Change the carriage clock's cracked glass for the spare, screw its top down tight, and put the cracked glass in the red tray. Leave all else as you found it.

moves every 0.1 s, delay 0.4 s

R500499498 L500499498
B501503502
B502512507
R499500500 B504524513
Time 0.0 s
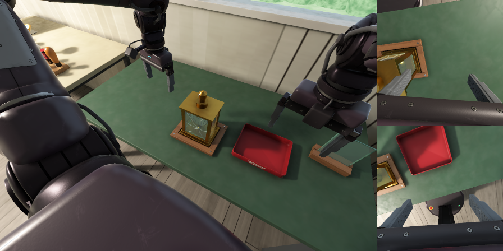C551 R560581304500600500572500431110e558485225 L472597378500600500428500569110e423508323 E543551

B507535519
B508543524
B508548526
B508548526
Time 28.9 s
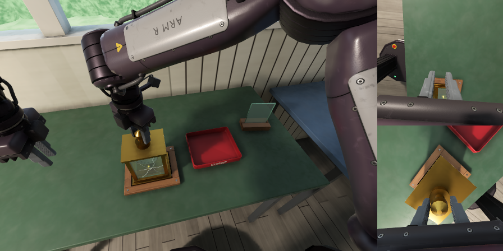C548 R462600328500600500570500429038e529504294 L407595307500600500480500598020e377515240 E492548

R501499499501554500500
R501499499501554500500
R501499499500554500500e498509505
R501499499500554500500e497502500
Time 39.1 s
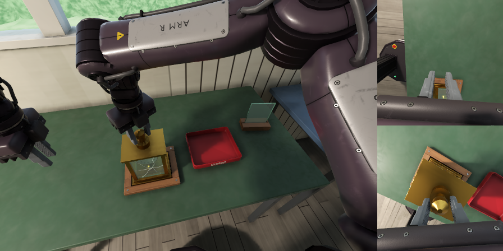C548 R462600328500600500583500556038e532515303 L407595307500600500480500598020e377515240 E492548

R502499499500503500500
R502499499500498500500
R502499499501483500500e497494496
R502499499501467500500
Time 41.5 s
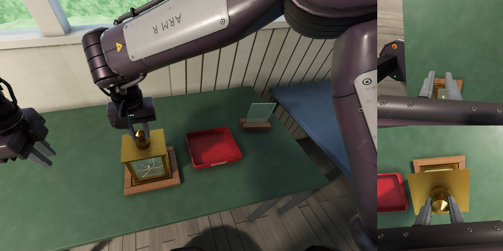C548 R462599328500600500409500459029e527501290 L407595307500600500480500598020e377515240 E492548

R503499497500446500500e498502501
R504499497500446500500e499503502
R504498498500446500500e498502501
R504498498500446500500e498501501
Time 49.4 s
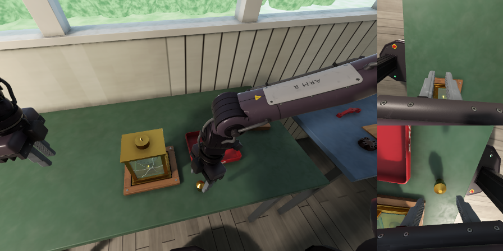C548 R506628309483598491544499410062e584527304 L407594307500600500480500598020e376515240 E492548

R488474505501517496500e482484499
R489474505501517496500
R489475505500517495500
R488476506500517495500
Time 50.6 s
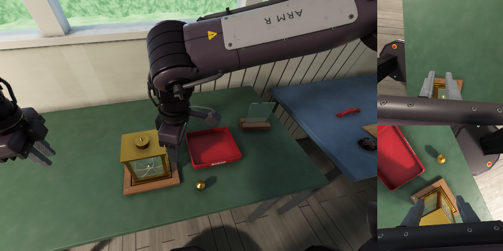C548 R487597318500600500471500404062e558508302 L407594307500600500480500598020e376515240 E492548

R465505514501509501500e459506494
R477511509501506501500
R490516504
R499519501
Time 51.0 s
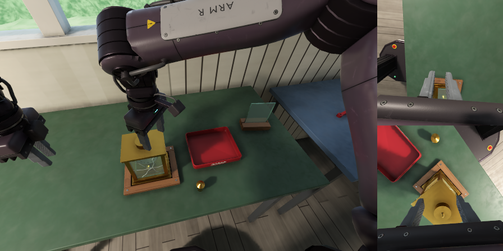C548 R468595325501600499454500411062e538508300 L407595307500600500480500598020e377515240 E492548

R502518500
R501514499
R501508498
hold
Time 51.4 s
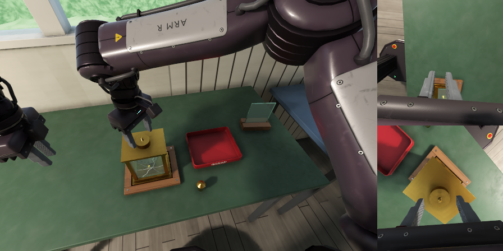C548 R462602329500600500450500414062e531512301 L407594307500600500480500598020e377515240 E492548

hold
hold
hold
hold
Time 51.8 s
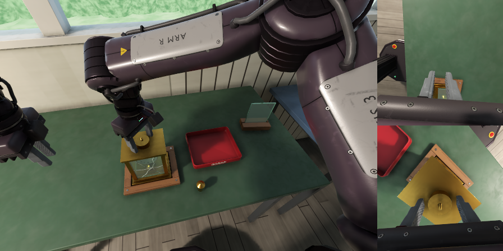C548 R462606328500600500450500414062e530514302 L407594307500600500480500598020e377515240 E492548

R501499500
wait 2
R502500499500500500460
R502500499500500500460
R502499499500500500460
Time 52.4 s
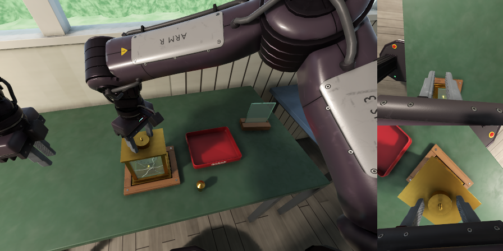C548 R462606329500600500450500414062e530514302 L407594307500600500480500598020e377515240 E492548

R501499499
R501499499500500500460
R501500499500500500460
R501499499500500500490
R501495499500500500490
R501489499500500500490
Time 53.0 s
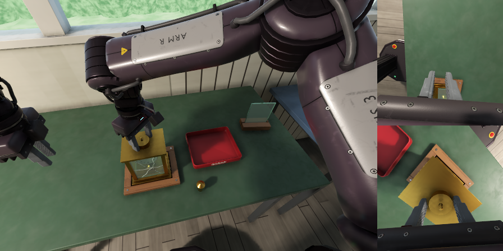C548 R462606329500600500450500414043e530514302 L407594307500600500480500598020e377515240 E492548

R501481499
R502476499
R502474499
R502473499
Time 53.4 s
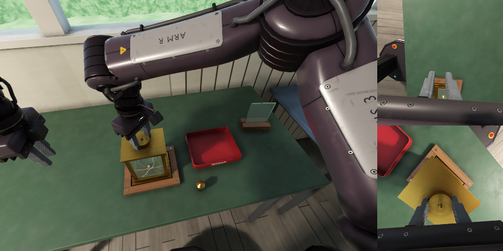C548 R462604329501600500450500414043e530513302 L407594307500600500480500598020e377515240 E492548

R510477500
R523483502
R538490505 L508500500
R549495507 L517500502
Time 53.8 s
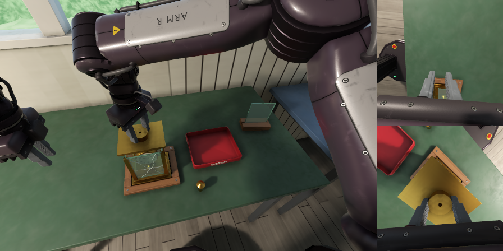C548 R462594329500600500450500414043e531509299 L407594307500600500480500598020e377515240 E492548

R554498507 L528500505
R554498507 L538501507
R553498506e541496495 L544502508e519486528
R553498506e540497492 L547502509e523485531
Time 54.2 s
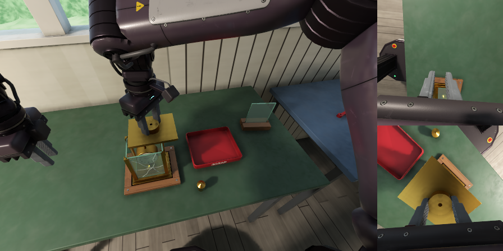C548 R477589331500600500450500414043e545505299 L411595308500600500480500598020e378514242 E492548

R553498507e539500491 L549502509e524488532
R554499507e538502490 L549503509e526492533
R554499507e536502488 L549503510e528493533
R553498506e534503486 L549502510e530495532
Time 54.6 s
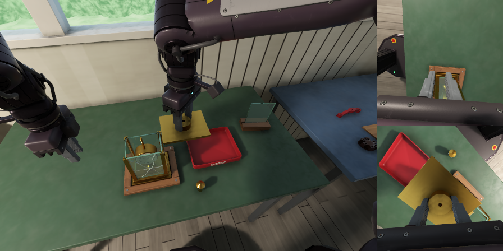C548 R500589334500600500450500414043e565504297 L428596311500600500480500598020e385508253 E492548

R553498506e531504485 L545503508e530498529
R552498507e529505485 L540505507e528500526
R552498507e526506486 L528511505
R552498507e524507486 L515517502
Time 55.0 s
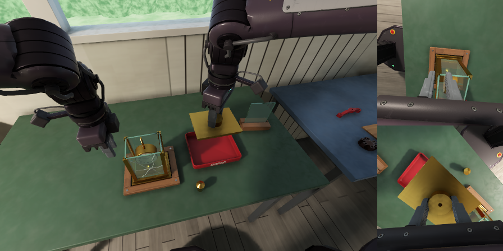C548 R523590337500600500450500413043e582505291 L450597316500600500480500598020e397505266 E492548

R551500506e522508486 L505519500
R550502506e519508488 L500518499
R547511506e517511492 L499517499
R543522506e515515496 L499517498
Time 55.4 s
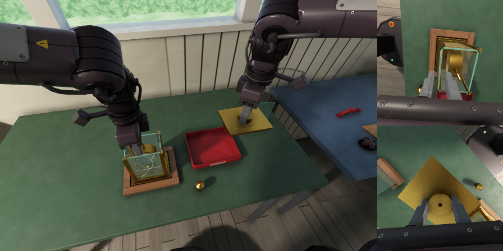C548 R547590340500600500450499413043e594508283 L463602318500600500480500598020e406506275 E492548

R532535505e513518501 L499515499
R520544502e510522507 L499511499
R510548500e510529511 L498506499
R502550499501500500500e509535513
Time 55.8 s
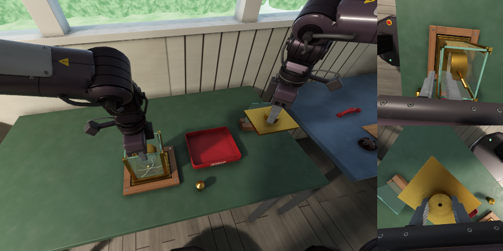C548 R568596343500600500450500413043e603513279 L463610319500600500480500598020e407509279 E492548

R499550499e506536514
R498550499e503536514
R498546499e501532512
R498539499e499527510
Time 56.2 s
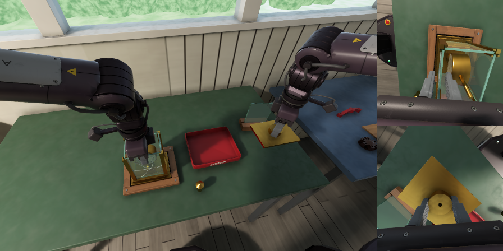C548 R574618344500600500450500413043e608526282 L463614318500600500480500598020e406511280 E492548

R498527499e498521508
R499517498
R499511498
R499508499
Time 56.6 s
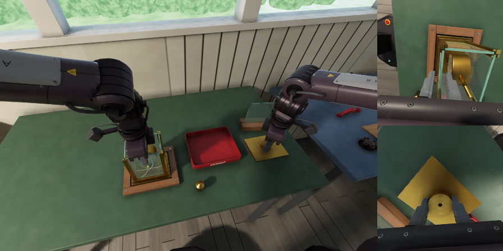C548 R574639344500600500450500413043e610540286 L463614318500600500480500598020e406511280 E492548

R498504499
hold
R499500499
hold
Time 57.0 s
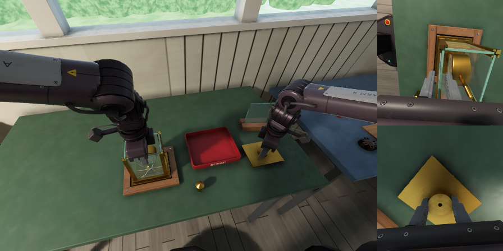C548 R574646344500600500450500414043e610544287 L463614318500600500480500598020e406511280 E492548

hold
hold
hold
L498500499
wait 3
R499498499
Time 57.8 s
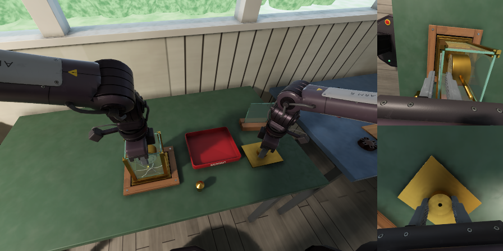C548 R574646344500600500450500414043e610544288 L463614319500600500480500598020e407511280 E492548

hold
L499499499
hold
R499499499500500500522 L499499499500500500494
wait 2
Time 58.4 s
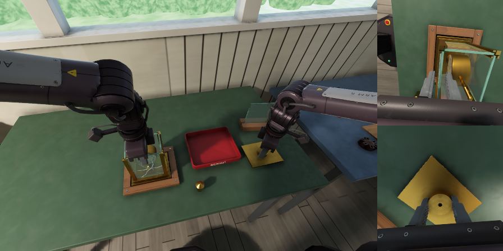C548 R574646344500600500450500414043e610544287 L462614319500600500480500598020e406511280 E492548

hold
L499500499500500500495
hold
L499499498500500500497
hold
L499499499500500500497
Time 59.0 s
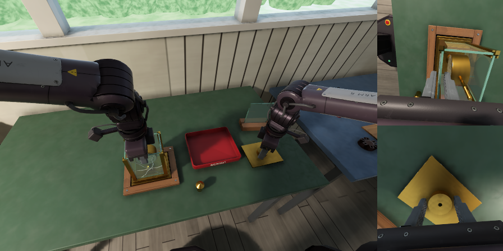C548 R574646344500600500450500414065e610544288 L463614319500600500480500598008e406511280 E492548

hold
hold
L499500499501500500504
hold
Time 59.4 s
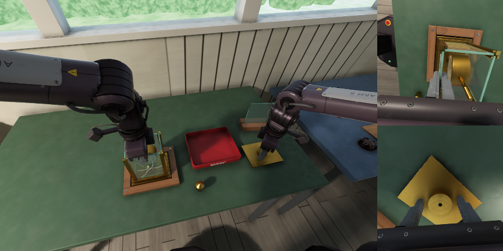C548 R574646344500600500450500414065e610544288 L462614319500600500480500598002e407511280 E492548

R499499498
R498499498
hold
hold
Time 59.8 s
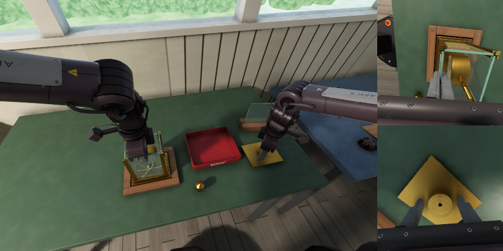C548 R574646344500600500450500414065e610544288 L462614319500600500480500598002e406511280 E492548

hold
hold
hold
L499492499
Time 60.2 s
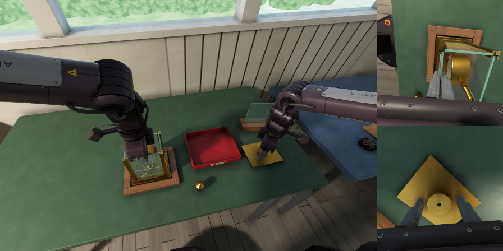C548 R574646344500600500450500414065e610544288 L462614319500600500480500598002e406511280 E492548

L499484499
L500474499
L500466499
L499459499e502482485
L499454499e504480483
L499453499e505482484
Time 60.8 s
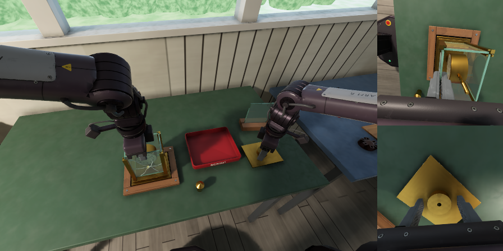C548 R574646344500600500450500414065e610544287 L463608319500600500480500598002e406509278 E492548

R499499499 L499456499e506484486
L499462499e507487488
L498469498e506489490
L489477496e499493488
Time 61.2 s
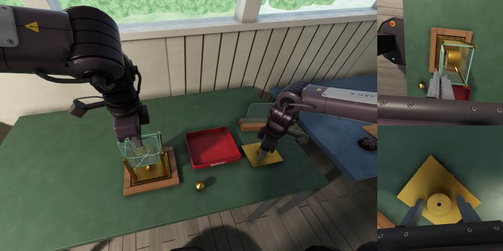C548 R574646344500600500450500414065e610544288 L462589319500600500480500598002e406501270 E492548

L477484494e491496485
L462492491e481501482
L453497489e475504479
L449500488e475507478
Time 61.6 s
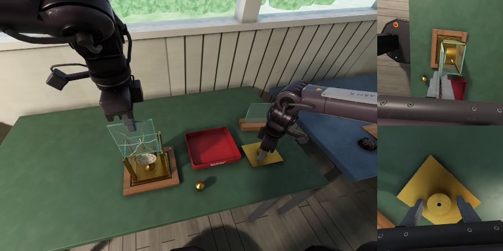C548 R573646344500600500450500414065e609544288 L461575318500600500480500598002e407496264 E492548

R500498499 L451500490e478507479
R500490499 L458499494502500501500e482507482
R500481501500500500494 L465499498505500502500e485508483
R500469508500498500500 L470499502510500503500e483510480
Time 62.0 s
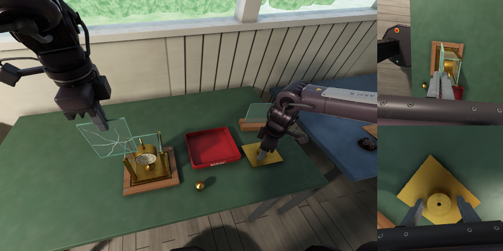C548 R574646344500600500450500414065e610544288 L442573315500600500480500598002e396497254 E492548

R501459516500496500500 L472498505515500504500
R501454523500494500500 L473498506517500504500
R501454527500492499494 L474498507517500504500
R501456532500491499500 L474498509517500504500e476531484
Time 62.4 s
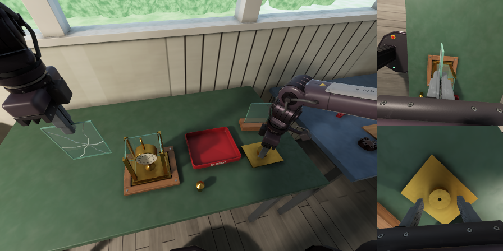C548 R574638346500600500451500413065e610542287 L426573314498600509480491598002e387501244 E492548

R501461534500491500494e470477521 L474498510517500504500e474539487
R502471535500487500500e465477522 L474497510517500504500e477541486
R503478536500483500494e461485524 L474497509517500504500e481543485
R503486536500482500500 L474497508518500504500e484547484
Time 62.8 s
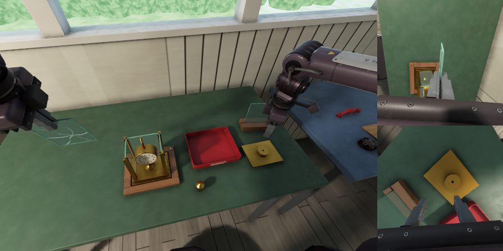C548 R575618359500600500461500408053e604534292 L414572318493594534481465592002e376512235 E492548

R503492535501482499494 L475496508518500504500e487549483
R502495529501485499500 L475495508517500504500e491550484
R502496521501489500494e463505517 L475496508517500504500
R502498510501494500500 L475496507517500503500
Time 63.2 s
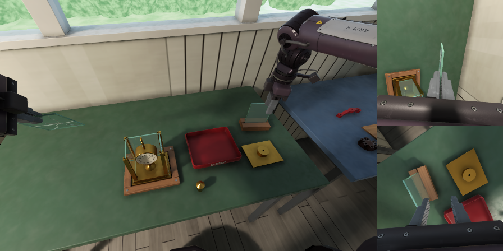C548 R576608375499600499483499401041e588527302 L403571323488581558484441579002e367533227 E492548

R501498502501498500495 L476494506517500503500
L479494505515499504500e507537475
L484496504512499503500
L492498502507500502500
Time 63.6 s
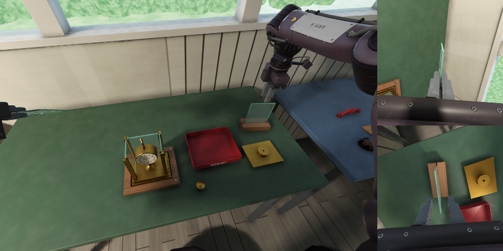C548 R577607384500600500501500400029e575528308 L392570327485562577488422561002e366556218 E492548

L498498500
R501500498
hold
hold
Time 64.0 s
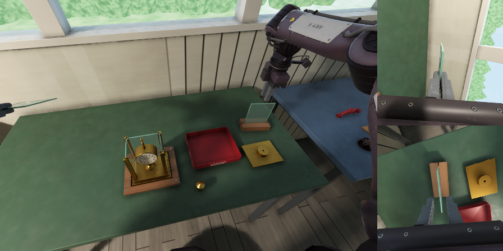C548 R577607385500600500501500400024e575528309 L384569330482547586491412546002e369569210 E492548

hold
L502499499
R502500497 L503498499
hold
hold
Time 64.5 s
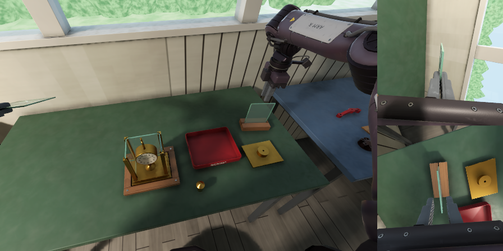C548 R577607385500600500501500400024e575528309 L384569330482547586491412546002e369569209 E492548

L501499498
hold
R501503498
R501510499
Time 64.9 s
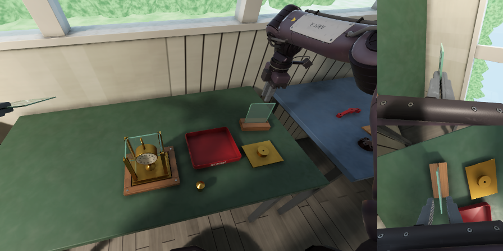C548 R577607385500600500501500400024e575528308 L384569330482547586491412546002e369569210 E492548

R501517499
R502521499500499500500
R502521499
R501518498
R501512498
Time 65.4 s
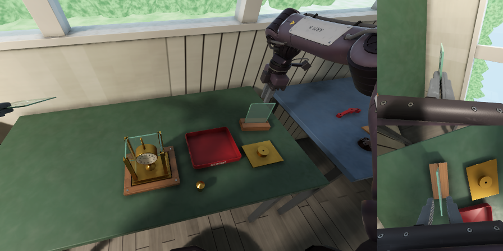C548 R577611385500600500501500400024e576530309 L384569330482547586491412546002e369569210 E492548

R501505498
hold
hold
R500499499500500500494
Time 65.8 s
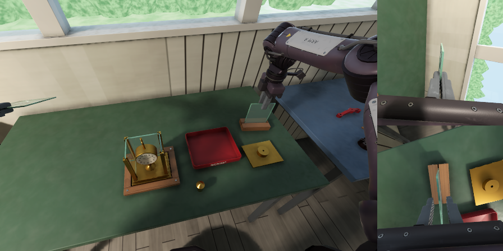C548 R578619385500600500502500400024e577534309 L384569330482547586491412546002e369569209 E492548

hold
R501500498
R501500498500500500494
hold
R500499498500500500496
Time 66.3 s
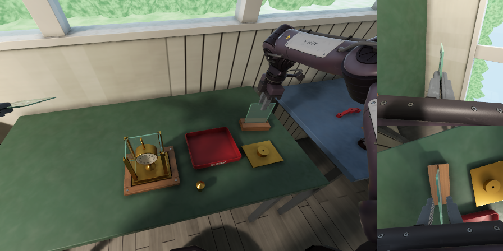C548 R578619385500600500502500400024e577534310 L384569330482547586491412546002e369569209 E492548

hold
R501499498500500500497
hold
hold
